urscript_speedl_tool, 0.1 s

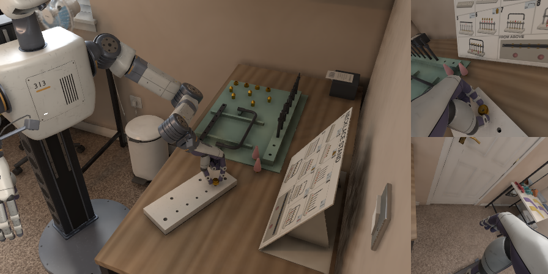R -437 655 547, 0 100 0, 39 0 -92, 96, tips 15 -12 123, 21 106 124, 4 106 125, -13 107 122, -28 104 102. L 28 844 844, 13 94 -31, -92 0 -38, 9, tips 15 -29 125, 15 -63 126, 7 -44 68, -10 -41 60, -22 -40 54. Base. Camera 897, 0 62 78, 100 1 0

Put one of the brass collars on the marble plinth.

speedl(in_tool([0.000, 0.000, 0.000, 0.00, 0.00, 0.00]), a=5) # right
rq_move(0) # right
set_thumb([0.000, 0.000, 0.000]) # right
set_index([0.000, 0.000, 0.000]) # right
set_middle([0.000, 0.000, 0.000]) # right
set_ring([0.000, 0.000, 0.000]) # right
set_little([0.000, 0.000, 0.000]) # right
speedl(in_tool([-0.009, 0.003, 0.008, 0.00, 0.00, 0.00]), a=5) # left
rq_move(255) # left
set_thumb([0.000, 0.000, 0.000]) # left
set_index([0.000, 0.000, 0.000]) # left
set_middle([0.000, 0.000, 0.000]) # left
set_ring([0.000, 0.000, 0.000]) # left
set_little([0.000, 0.000, 0.000]) # left
set_base([0.000, 0.000, 0.00])
